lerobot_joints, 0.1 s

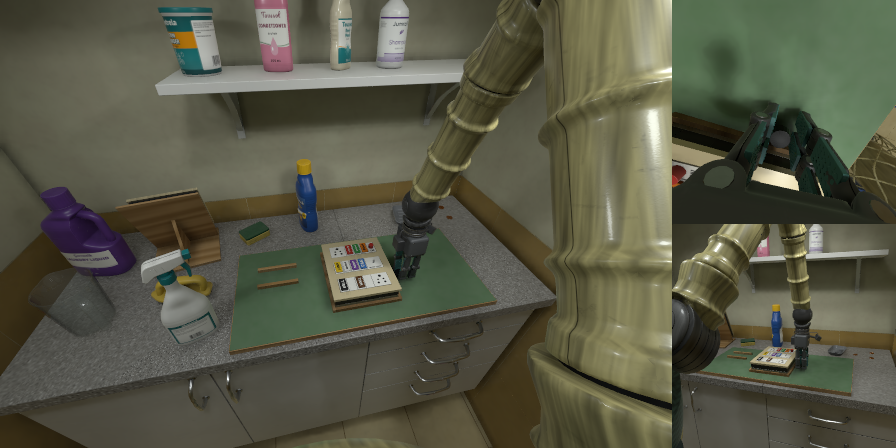R joints 142 14 -10 119 -10 -22 84, 619 -371 52, -1 2 -100, -100 1 1, 25. Torso joints 667. Base. Head -15 38. Camera 135 -25 658, 76 -21 -61, -27 -96 0
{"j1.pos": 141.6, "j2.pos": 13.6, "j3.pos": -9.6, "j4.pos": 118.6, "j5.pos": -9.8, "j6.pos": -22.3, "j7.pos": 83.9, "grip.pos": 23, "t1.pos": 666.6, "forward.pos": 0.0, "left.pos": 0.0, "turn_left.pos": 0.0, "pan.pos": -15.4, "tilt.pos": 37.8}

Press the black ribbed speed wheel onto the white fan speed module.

{"j1.pos": 145.5, "j2.pos": 12.7, "j3.pos": -9.2, "j4.pos": 118.5, "j5.pos": -9.6, "j6.pos": -26.5, "j7.pos": 84.7, "grip.pos": 14, "t1.pos": 665.7, "forward.pos": -0.1, "left.pos": 0.0, "turn_left.pos": 0.0, "pan.pos": -15.4, "tilt.pos": 37.8}
